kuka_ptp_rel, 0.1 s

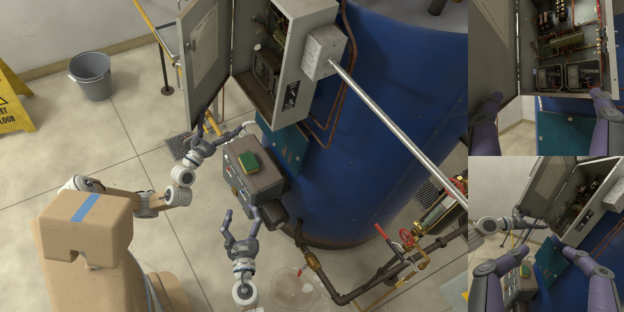R joints 73 38 -32 123 -48 -8 158, 438 -41 482, 42 91 0, 78 -37 50, 50, tips 0 -33 146, 0 33 146. L joints 39 0 -30 116 62 -24 51, 559 310 446, 83 42 36, 45 -89 0, 126, tips 0 75 146, 0 -74 147. Torso joints 368. Camera 155 -467 1512, 29 48 -83, 88 -47 3

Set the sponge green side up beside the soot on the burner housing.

R: GRIP(50.1)
L: PTP_REL {A1 -1.64, A2 3.58, A3 1.31, A4 2.77, A5 -2.47, A6 -2.55, A7 3.19}
